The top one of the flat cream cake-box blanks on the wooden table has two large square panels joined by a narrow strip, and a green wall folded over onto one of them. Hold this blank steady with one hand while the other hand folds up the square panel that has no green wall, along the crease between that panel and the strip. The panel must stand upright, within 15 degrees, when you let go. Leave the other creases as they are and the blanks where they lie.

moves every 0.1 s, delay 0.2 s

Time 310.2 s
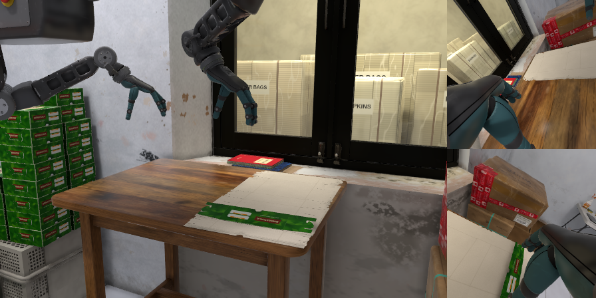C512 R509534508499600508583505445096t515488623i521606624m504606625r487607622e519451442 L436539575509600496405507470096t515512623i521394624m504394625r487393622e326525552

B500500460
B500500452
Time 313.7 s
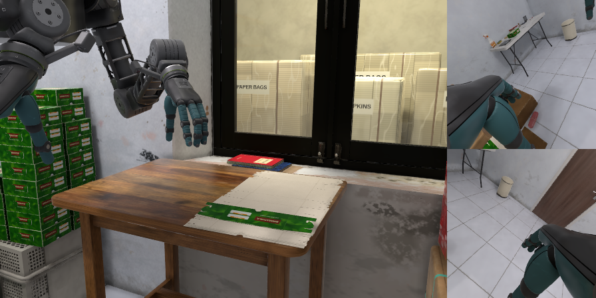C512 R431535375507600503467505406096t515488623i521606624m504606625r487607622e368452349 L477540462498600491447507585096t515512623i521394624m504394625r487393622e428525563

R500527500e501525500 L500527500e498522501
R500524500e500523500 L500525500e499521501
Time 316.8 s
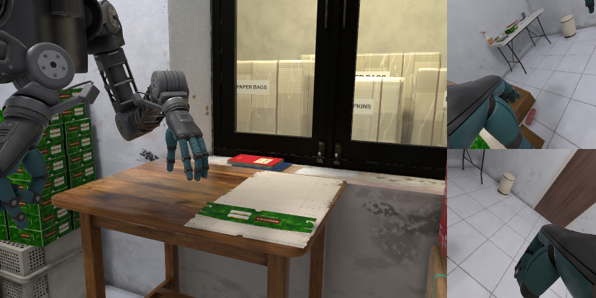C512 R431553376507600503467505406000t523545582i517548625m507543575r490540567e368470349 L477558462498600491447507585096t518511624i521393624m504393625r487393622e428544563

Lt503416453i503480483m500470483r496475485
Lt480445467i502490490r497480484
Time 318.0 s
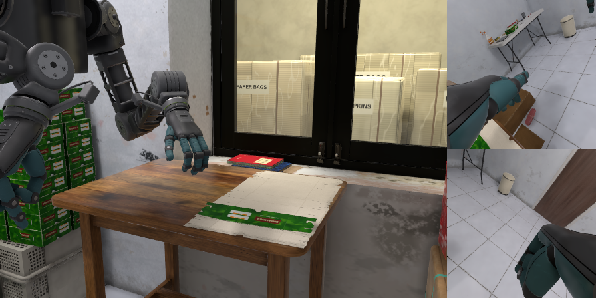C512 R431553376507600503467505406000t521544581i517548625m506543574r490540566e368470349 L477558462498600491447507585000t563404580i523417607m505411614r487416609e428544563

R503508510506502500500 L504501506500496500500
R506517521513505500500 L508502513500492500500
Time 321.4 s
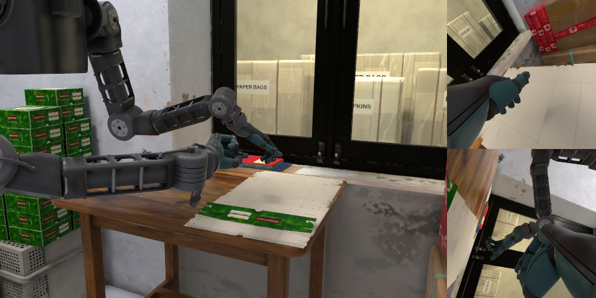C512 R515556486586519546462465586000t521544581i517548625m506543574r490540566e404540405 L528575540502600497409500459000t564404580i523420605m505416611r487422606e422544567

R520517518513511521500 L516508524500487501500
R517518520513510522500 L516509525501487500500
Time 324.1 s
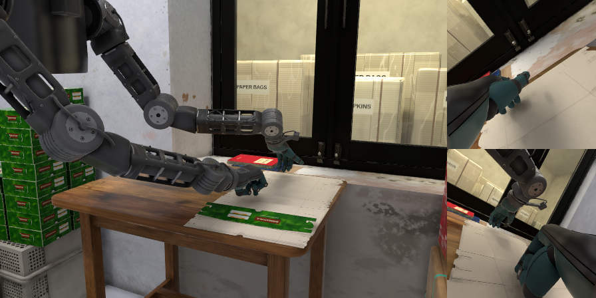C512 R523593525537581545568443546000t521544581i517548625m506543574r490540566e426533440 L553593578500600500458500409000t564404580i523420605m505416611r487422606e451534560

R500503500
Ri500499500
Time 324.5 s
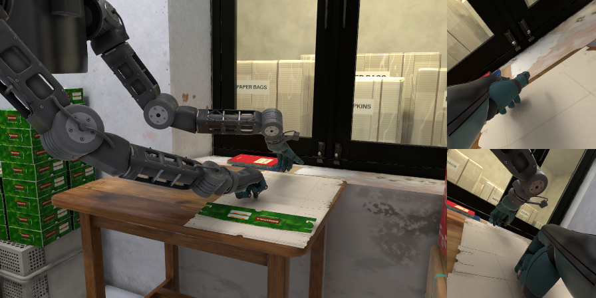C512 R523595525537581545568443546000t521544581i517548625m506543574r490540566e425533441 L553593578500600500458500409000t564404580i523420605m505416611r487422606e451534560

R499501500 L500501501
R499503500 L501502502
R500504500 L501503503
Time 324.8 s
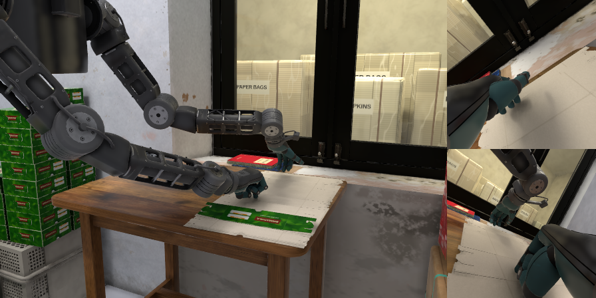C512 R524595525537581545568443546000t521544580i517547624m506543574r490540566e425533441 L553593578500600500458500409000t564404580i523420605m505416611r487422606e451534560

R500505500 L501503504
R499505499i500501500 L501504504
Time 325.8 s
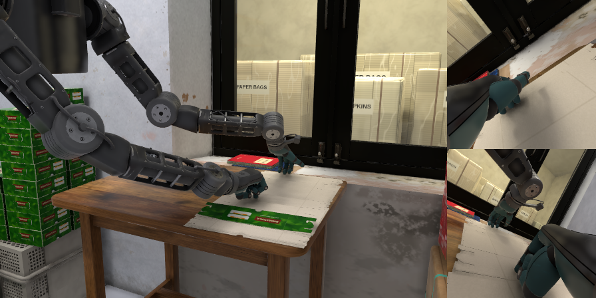C512 R524595525537581546567442546000t521544580i517548625m506543574r490540566e425533442 L554596581500600500458500409000t564404580i523420605m505416611r487422606e453533560

L501502503
Ri500502501 L500503502
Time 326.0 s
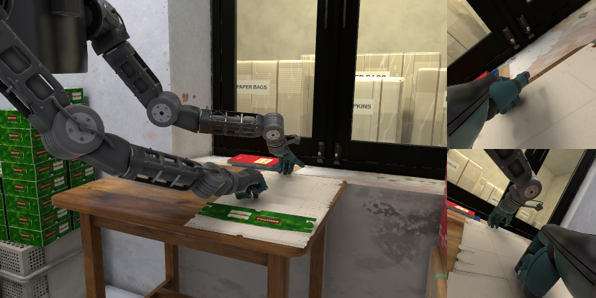C512 R523595525537580546567442546000t521544580i517548625m506543574r490540566e425533442 L554597581500600500458500409000t564404580i523420605m505416611r487422606e454533561

Ri499503501 L499500500
Ri500502501
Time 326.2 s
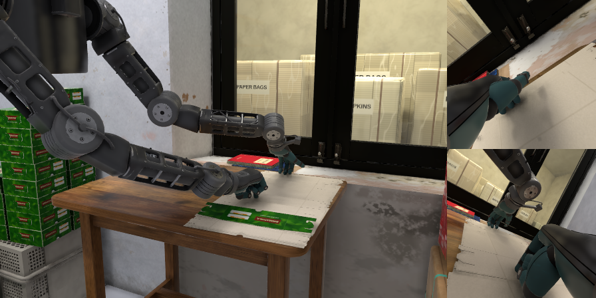C512 R524595525538580546567442546000t521544580i517549625m506543574r490540566e425533442 L555597582500600500458500409000t564404580i523420605m505417611r487422606e454532561

Ri500499500 L499500499
R500506499
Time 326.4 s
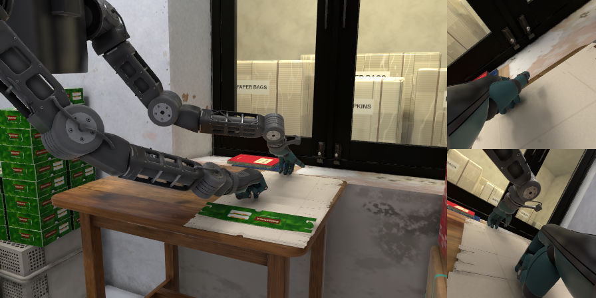C512 R523595525538580546567442546000t521544580i517549625m506543574r490540566e425533442 L555597582500600500458500409000t564404580i523420605m505417611r487422606e454532561

hold
Ri500499500
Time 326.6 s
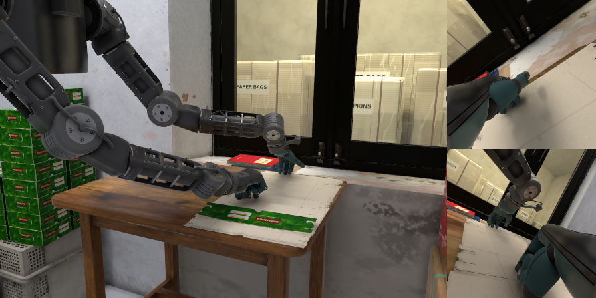C512 R523595525538580546567442546000t521544580i517549625m506543574r490540566e425533442 L555597582500600500458500409000t564404580i523420605m505416611r487422606e454532561

Ri500499500 L499501499
Ri500498499 L499501497
L498502495
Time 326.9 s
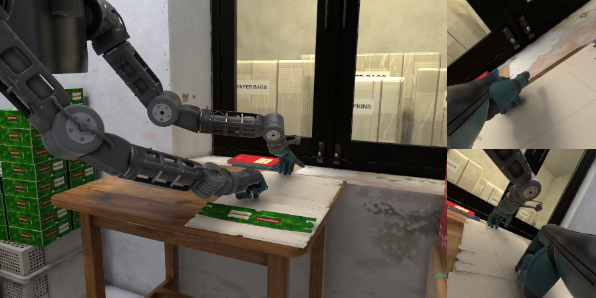C512 R524595525538580546567442546000t521544580i517549625m506543574r490540566e425533443 L555597582500600500458500409000t564404580i523420605m505416611r487422606e454532561

Lm500500501
Ri500498499 L498501498
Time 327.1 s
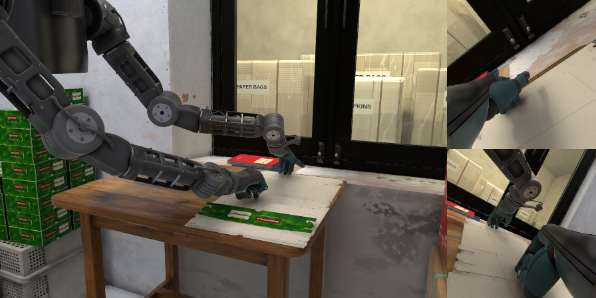C512 R524595525538580546567442546000t521544580i517548625m506543574r490540566e425533443 L555597581500600500458500409000t564404580i523420605m505416611r487422606e454533560

L498498499
Ri500497499 L499497501
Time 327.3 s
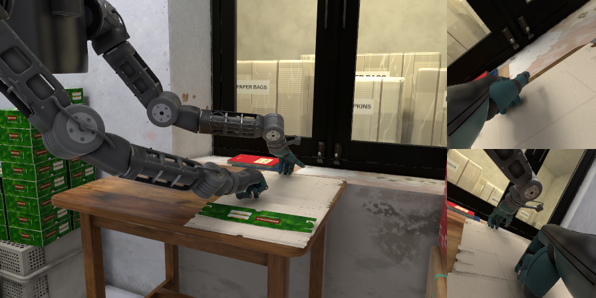C512 R524595525538580546567442546000t521544580i517548624m506543574r490540566e425533443 L555597581500600500458500409000t564404580i523420605m505414611r487422606e453533560

L501497505m500503500
L502498507
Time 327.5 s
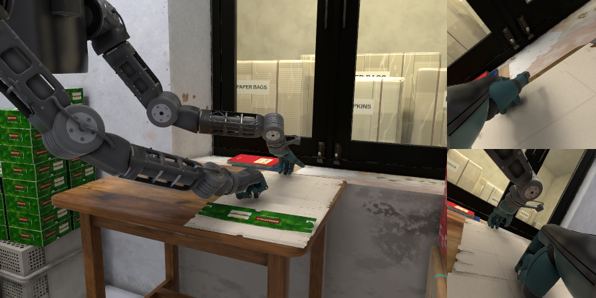C512 R524595525538580546567442546000t521544580i517548624m506543574r490540566e425533443 L554597581500600500458500409000t564404580i523420605m505414612r487422606e453533560

Ri500497499 L502501505m500501499
L500504501
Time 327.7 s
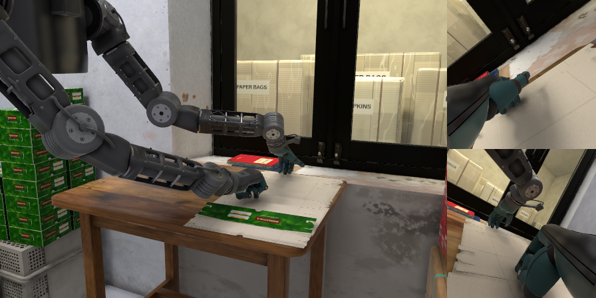C512 R524595525538580546567442546000t521544580i517549625m506543574r490540566e425533443 L554596581500600500458500409000t564404580i523420605m505415612r487422606e453533560

Ri500497499 L499505499
L498504497
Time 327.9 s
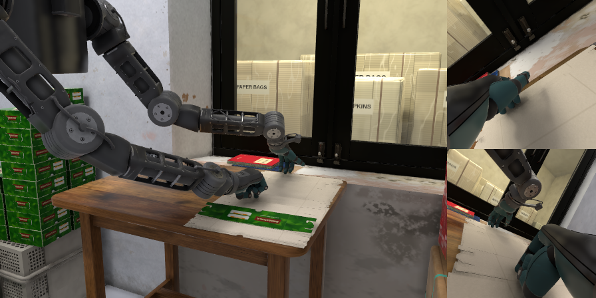C512 R524595525538580546567442546000t521544580i517548625m506543574r490540566e425533443 L555596582500600500458500409000t564404580i523420605m505416612r487422606e454532561

L497502496
L496502494
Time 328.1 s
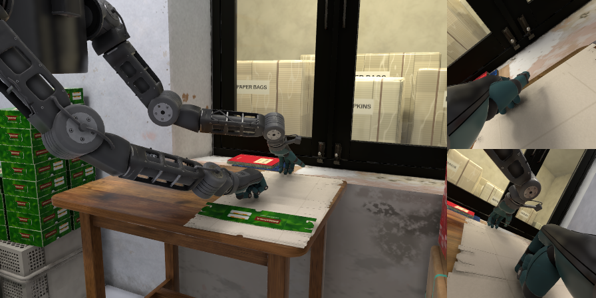C512 R524595525538580546567442546000t521544580i517549625m506543574r490540566e425533443 L555597582500600500458500409000t564404580i523420605m505416611r487422606e454532561

hold
L498501498
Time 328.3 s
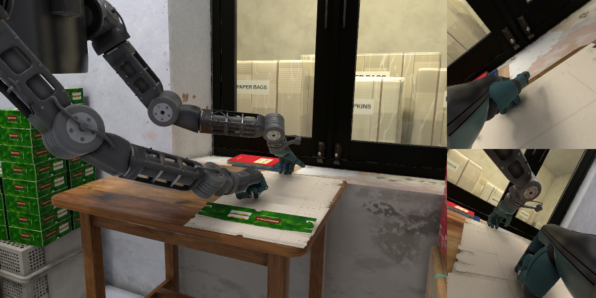C512 R524595525538580546567442546000t521544580i517548624m506543574r490540566e425533443 L555597582500600500458500409000t564404580i523420605m505416611r487422606e454532560

L499498499
L499496500m500502501
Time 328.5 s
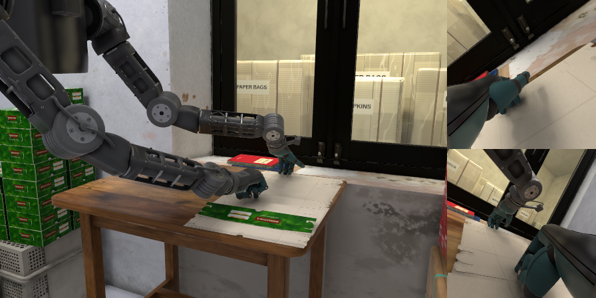C512 R524595525538580546567442546000t521544580i517548624m506543574r490540566e425533443 L554597581500600500458500409000t564404580i523420605m505415611r487422606e453533560

hold
Lm500503500
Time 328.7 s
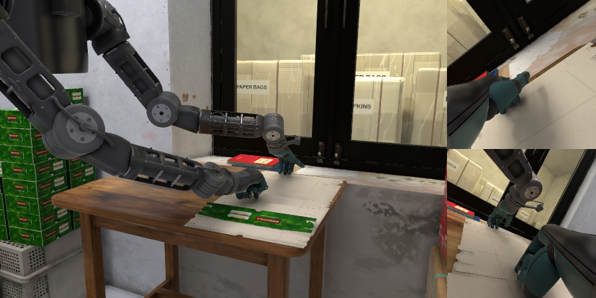C512 R524595525538580546567442546000t521544580i517548624m506543574r490540566e425533443 L554597581500600500458500409000t564404580i523420605m505414611r487422606e453533560

hold
Ri501497498
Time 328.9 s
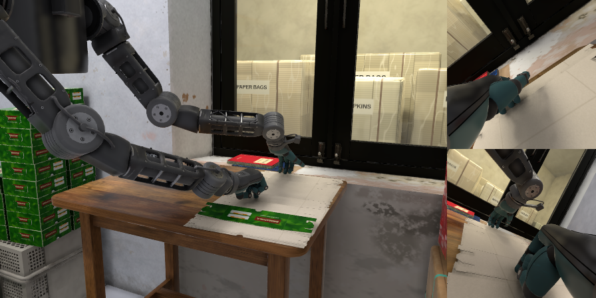C512 R524595525538580546567442546000t521544580i517548625m506543574r490540566e425533443 L554596581500600500458500409000t564404580i523420605m505415612r487422606e453533560

Ri501496498 L499498499m500503499
Ri501497498 L499492499
Ri501495498 L499486499m500503499
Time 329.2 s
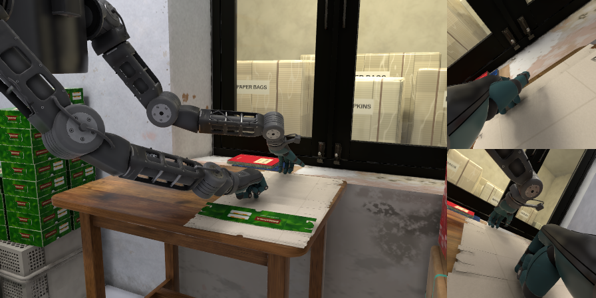C512 R524595525538580546567442546000t521544580i517548625m506543574r490540566e425533443 L554596581500600500458500409000t564404580i523420605m505415612r487422606e453533560

Ri500499500 L498480498
Ri500498499 L497475497
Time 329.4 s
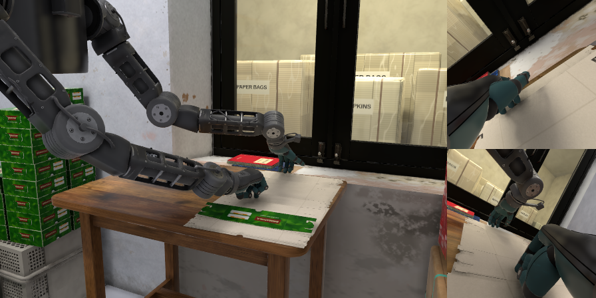C512 R524595525538580546567442546000t521544580i517548624m506543574r490540566e425533443 L554595581500600500458500409000t564404580i523420605m505415612r487422606e453533560

Ri500496498 L496469494
Ri501494498 L495465492500501500500
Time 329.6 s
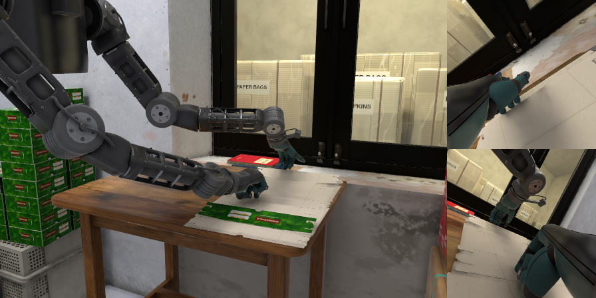C512 R524595525538580546567442546000t521544580i518549624m506543574r490540566e425533443 L554591580500600500458500409000t564404580i523420605m505416611r487422606e452533561

Ri502489496 L494461488500502500500
Ri502488495 L492460484500503500500
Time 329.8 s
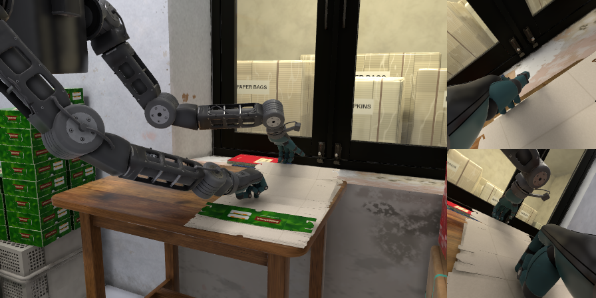C512 R524595525538580546567442546000t521544580i517549624m506543574r490540566e425533443 L554584579500600500458500409000t564404580i523420605m505417611r487422606e451534561

Ri502490496 L489461481500504500500
Ri502489495 L487463479500506501500
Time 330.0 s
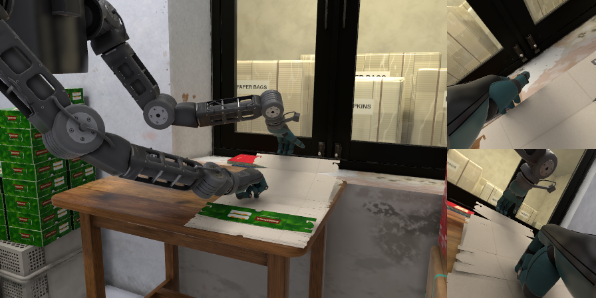C512 R524595525538580546567442546000t521544580i517548624m506543574r490540566e425533443 L553576577500600500457500410000t564404580i523420605m505417611r487422606e450535561

Ri502489495 L485466476500507501500
Ri502488494 L484467473500508501500m500500499e496502499
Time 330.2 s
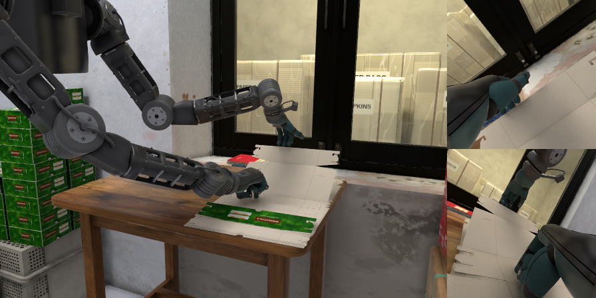C512 R524595525538580546567442546000t521544580i517546624m506543574r490540566e425532443 L551568574501600500455500411000t564404580i523420605m505417611r487422606e449536560

L483470471500508501500m500499500e496502499
L482472470500508501500
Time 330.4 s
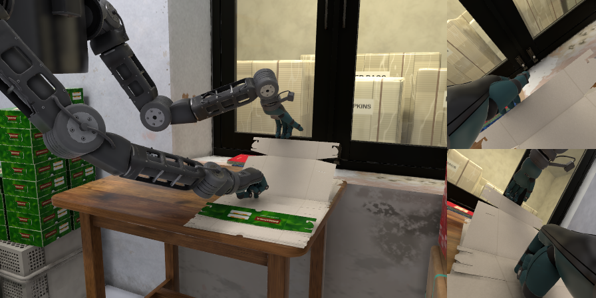C512 R524595525538580546567442546000t521544580i518546624m506543574r490540566e425532443 L548560569501600500450500413000t564404580i523420605m505417611r487422606e448536559

Ri502489495 L481475467499509501500
L480478465499509500500
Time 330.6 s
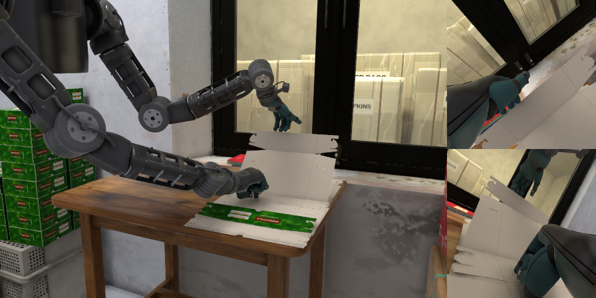C512 R524595525538580546567442546000t521544580i518545623m506543574r490540566e425532443 L545553563500600500445501416000t564404580i523420605m505417610r487422606e447537559

L480482464500509500500
L479485463500509501500
